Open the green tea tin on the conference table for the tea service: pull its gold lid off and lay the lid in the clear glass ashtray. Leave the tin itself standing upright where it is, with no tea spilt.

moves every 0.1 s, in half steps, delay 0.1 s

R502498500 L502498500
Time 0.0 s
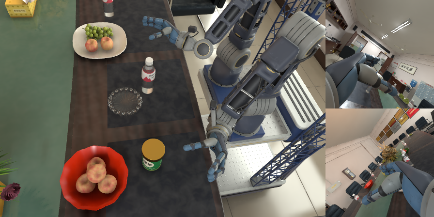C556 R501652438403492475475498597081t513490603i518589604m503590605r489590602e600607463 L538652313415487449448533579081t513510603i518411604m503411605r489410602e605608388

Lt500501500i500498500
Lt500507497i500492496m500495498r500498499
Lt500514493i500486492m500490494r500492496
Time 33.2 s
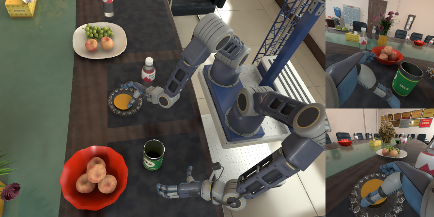C556 R480731419425564483469488594081t513487602i518591604m504591605r489592602e554635416 L530719324450550571584505555081t512528591i518393592m503393594r489392590e616635332

R527440471494504499500
R532446466494504499500
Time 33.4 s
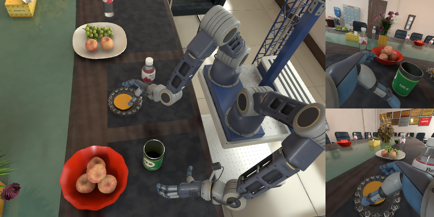C556 R482725416425564483470491595081t513488602i518591604m504591605r489591602e558629419 L530719324450550571584505555081t512528591i518393592m503393594r489392590e616635332

R535450462495506497500
R532460464
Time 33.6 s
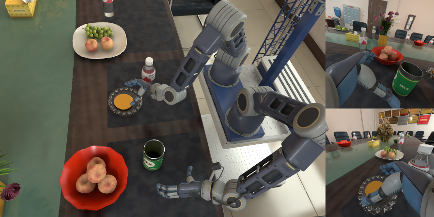C556 R486719413425564483472493596081t513489602i518591604m504591605r489591602e563626422 L530719324450550571584505555081t512528591i518393592m503393594r489392590e616635332

R524472472498504500500
R515484485498502500500
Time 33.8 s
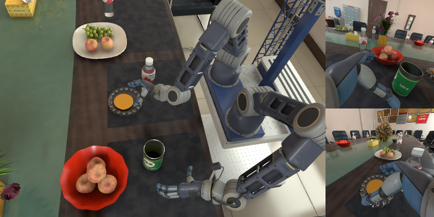C556 R489715409426565483473494596081t513488602i518591604m504591605r489591602e566623423 L530719324450550571584505555081t512528591i518393592m503393594r489392590e616635332

hold
hold
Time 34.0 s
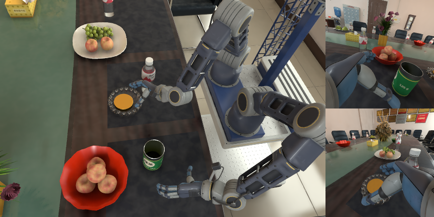C556 R490714407426565483474495596081t513488602i518591604m504591605r489591602e568623423 L530719324450550571584505555081t512528591i518393592m503393594r489392590e616635332

hold
hold
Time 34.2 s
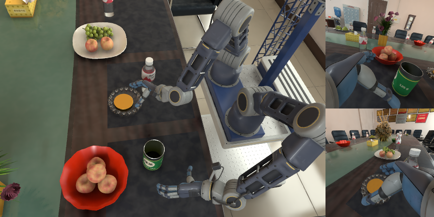C556 R490714407426565483474495596081t513488602i518591604m504591605r489591602e568622424 L530719324450550571584505555081t512528591i518393592m503393594r489392590e616635332

hold
R502498500
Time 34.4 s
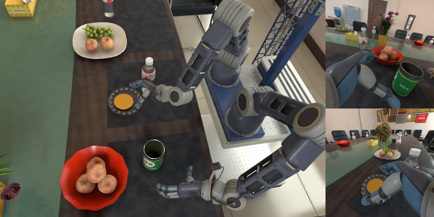C556 R490714407426565483474495596081t513488602i518591604m504591605r489591602e568622423 L530719324450550571584505555081t512528591i518393592m503393594r489392590e616635332

hold
hold
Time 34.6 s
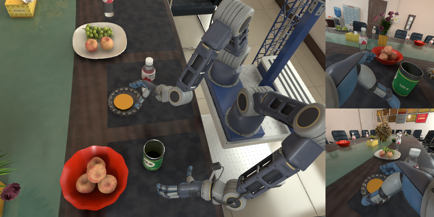C556 R490714407426565484474495596081t513488602i518591604m504591605r489591602e568622423 L530719324450550571584505555081t512528591i518393592m503393594r489392590e616635332

hold
hold
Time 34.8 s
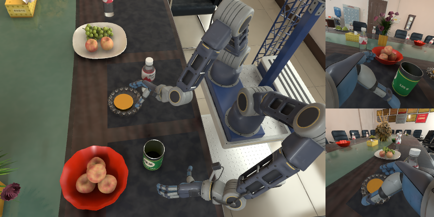C556 R490714407426565484474495596081t513488602i518591604m504591605r489591602e568622423 L530719324450550571584505555081t512528591i518393592m503393594r489392590e616635332

done
